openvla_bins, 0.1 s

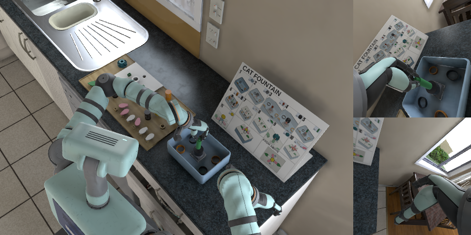R 243 273 1022, 0 59 81, 100 6 -4, 81, tips 13 -10 103, 18 89 104, 3 90 105. L 89 79 1337, 3 59 80, -98 18 -9, 4, tips 12 -29 104, 20 -47 106, 5 -45 105. Base. Camera 1269, 0 -59 -80

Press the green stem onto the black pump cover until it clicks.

128 128 128 128 128 128 255 128 128 128 128 128 128 128 128 128 128 128 128 128 128 128 0 128 128 128 128 128 128 128 128 128 128 128 128
